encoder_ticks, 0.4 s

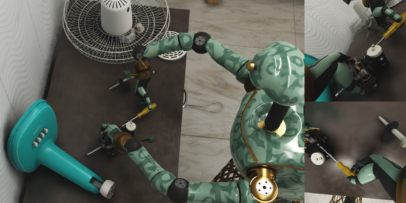R joints 97 38 57 55 145 78 -126, 423 -172 47, -49 79 -37, 33 -22 -92, 11, tips 14 26 105, 19 49 106, 4 49 105. L joints 92 10 73 62 92 29 -171, 532 -36 49, 13 -11 -99, -68 72 -17, 71, tips 4 1 104, 19 -84 106, 3 -81 105. Torso joints 569. Camera 373 714 1615, 2 -50 -86, -100 -9 3
3149,2486,2691,2676,3692,2933,614,11,14,26,105,19,49,106,4,49,105,3091,2164,2873,2754,3090,2379,100,71,4,1,104,19,-84,106,3,-81,105,569

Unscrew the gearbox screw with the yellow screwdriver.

3150,2489,2691,2679,3691,2933,613,1,17,44,99,17,36,100,4,46,103,3083,2164,2873,2753,3088,2371,95,56,15,-47,94,17,-54,107,3,-64,104,568
